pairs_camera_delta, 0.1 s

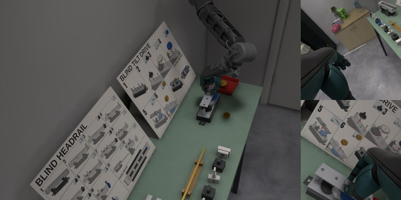R 234 -34 1311, 7 74 67, -90 -23 36, 2, tips 16 35 124, 16 60 125, 7 45 62, -10 43 56. L 577 -141 1104, 8 74 67, 25 -67 70, 96, tips 15 12 123, 21 -106 124, 4 -106 125, -13 -107 122. Camera 1796, -8 -74 -67

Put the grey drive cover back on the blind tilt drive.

R: position x=+0 y=+2 z=+1 rotation rx=+0.4 ry=-0.6 rz=+0.3 grip=-2 thumb thumb_x=+1 thumb_y=+7 thumb_z=-2 index index_x=+1 index_y=-7 index_z=-2 middle middle_x=+0 middle_y=+0 middle_z=+0 ring ring_x=+0 ring_y=-1 ring_z=+1 | L: position x=+0 y=+0 z=+0
